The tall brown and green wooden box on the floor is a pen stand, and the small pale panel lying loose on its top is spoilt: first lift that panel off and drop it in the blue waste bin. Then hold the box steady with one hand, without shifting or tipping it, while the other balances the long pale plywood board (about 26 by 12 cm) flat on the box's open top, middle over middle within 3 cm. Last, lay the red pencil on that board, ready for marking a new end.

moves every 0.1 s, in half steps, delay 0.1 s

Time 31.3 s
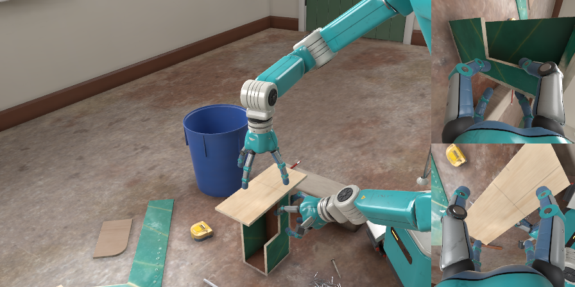C529 R516652476500600499571500430121t500433623i567500624m500567623r433500624e562592532 L532685469440556557422442476064t500542623i535500622m500465622r460500623e595616386

R518490550491516502500t500510500i489500500m500489500r511500500 Lt500502500i502500500m500498500r498500500
R523490564490520503500t500506500i490500500m500488500r511500500 Lt500503500i504500500m500496500r496500500
R528492576488524505500t500505500i489500500m500488500r511500500 Lt500504500i505500500m500495500r495500500
R532494588485526504500t500505500i489500500m500488500r511500500 Lt500511500i516500501m500484501r488500500
R535496594485528504500t500506500i489500500m500488500r511500500 Lt500512500i518500501m500482501r487500500
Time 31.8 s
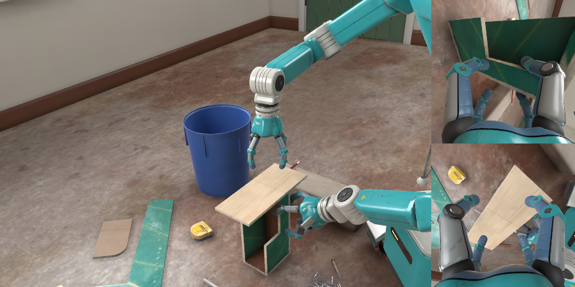C529 R522650494495599490557495418090t500445624i550500624m500548623r450500623e575590551 L532685469440556557422442476078t500549624i542500623m500458623r453500623e595616386

R536502598487528503500t500507500i489500500m500488500r511500500e584480575 L502496499t500508500
R537508600488526505500t500508500i489500500m500488500r512500500 L505492493
R536512598488524505500t500509500i488500500m500488500r512500500 L511486488
R534514597488522505500t500509500i487500500m500488500r512500500 L518480485
R536518598490522503500t500511500i489500500m500495500r508500500 L524476479
